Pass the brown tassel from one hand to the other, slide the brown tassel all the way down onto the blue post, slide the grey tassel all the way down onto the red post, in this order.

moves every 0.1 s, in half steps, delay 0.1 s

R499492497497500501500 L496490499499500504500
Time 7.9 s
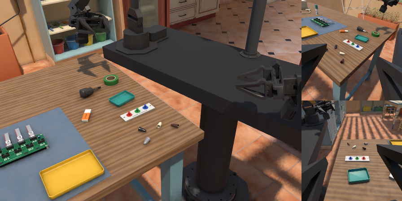C534 R453585486563524426427485433066 L556596408406520528530506595066

R500494494 L490496499491504503500
R503496484499500504495 L477504499477512501493
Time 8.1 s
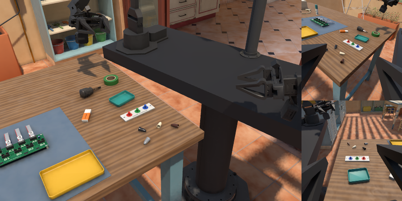C534 R453585486563524426427485433066 L556596408406520528530507595066

R511504470501498504500 L462516501453526502500
R522512457504496508492 L448528500428542503495
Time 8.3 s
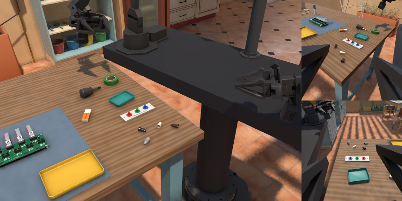C534 R453586485563524426427485433061 L555597408407522530534513593059

R533522441505494510500 L439538502410556507500
R544528432507494513495 L434544502400566511496
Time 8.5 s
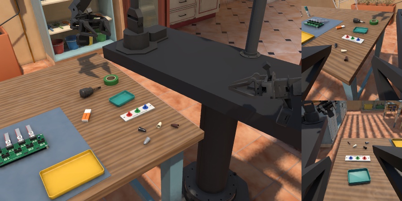C534 R455588482564527428429485432056 L551600408411529536545531584054

R551532424508492515500 L432546504399572515500
R554532422507492517495 L433546506400576517495
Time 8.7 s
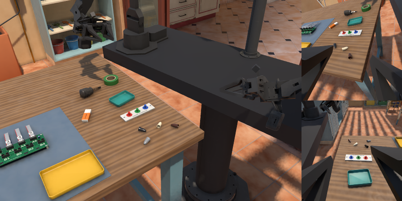C534 R459591477565531430431485430051 L546604409418538543558553562050

R552534422505494516500 L434544504401580521500
R551536424505494518496 L435542507402582524496
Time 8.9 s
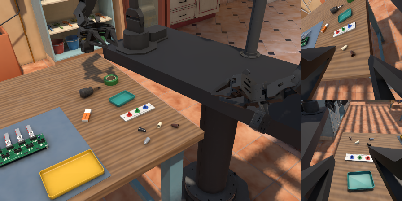C534 R464594471565536433433484427046 L541609409426548548565569531045

R551538424503496518500 L437540508403586528500
R554536422503496518495 L437538508407586530496
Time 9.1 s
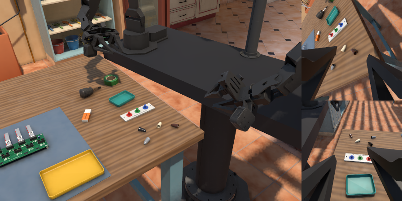C534 R469598466565540435435483425042 L537613410435557550564577496041

R554536421500496519500 L437536508408588532500
R557536419500498519495 L437534506408588532496
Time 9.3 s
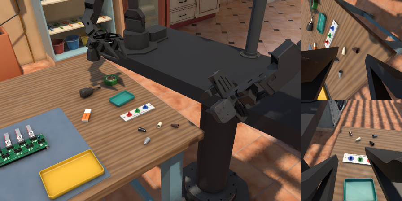C534 R473602460563544437437482424037 L532617411443565549553576461037

R557534417500498519500 L439532508408590532500
R557530417498500518496 L438530510410592533496
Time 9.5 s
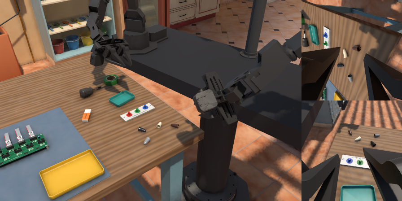C534 R478606454562548438439479423032 L528621411449573545534565432033

R554526421498500518500 L438530512412594533500
R550524426497502518500 L438532512415594532500
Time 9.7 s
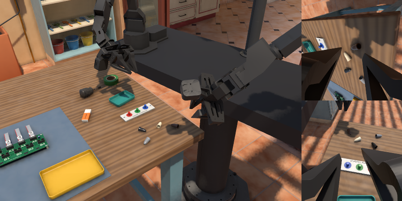C534 R483610448560552439441477423028 L524625412454580539508548412029

R541518437496502513500 L442526511426582529500
R529510453495502509500 L451516510442564524500
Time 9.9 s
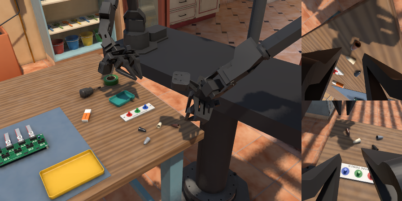C534 R487613443557555439442474423028 L520629413457585531481525405029

R516500467496502505500 L462504507461542517500
L472494502479522512497
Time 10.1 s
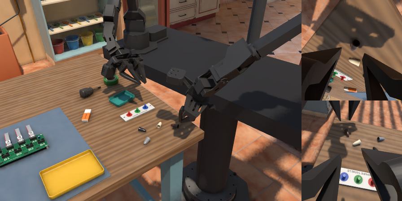C534 R490615441556556439442473423028 L518631414458587526463509408029

L481488500491510508497
R500488487
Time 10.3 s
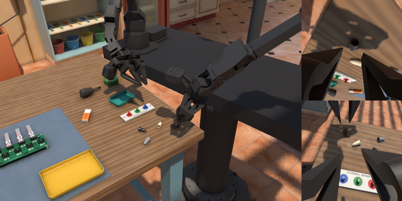C534 R490615440555557439442473423028 L517632415458588524457504410026

hold
hold
hold
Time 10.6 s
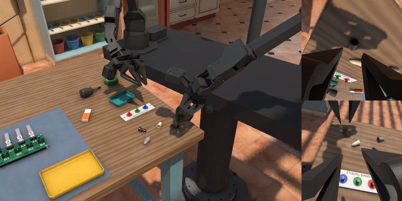C534 R490615440555557439442473423028 L516632415458588523457503410026

L491498501499500504500
L493510502499498504500
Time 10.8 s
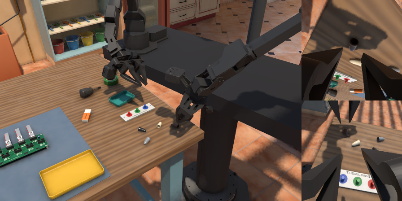C534 R490615440555557439442473423028 L516632415458588523457503410026

L487520502
L482522505500498506500
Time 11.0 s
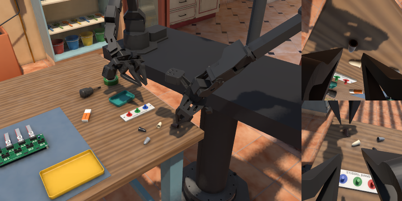C534 R490615440555557439442473423028 L516633414458588523457503410026

L481520507501498504500
L481512507
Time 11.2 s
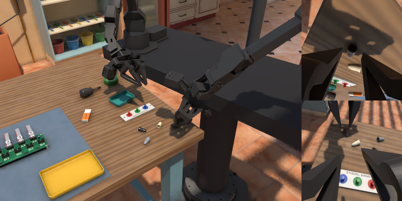C534 R490615439555557439442473423028 L516636415458588522457503410026

hold
hold
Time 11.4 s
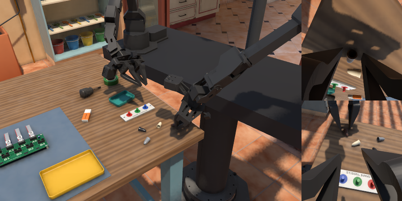C534 R490615439555557439442473423028 L515639415458588522458503409026

hold
hold
L484484503500500506474
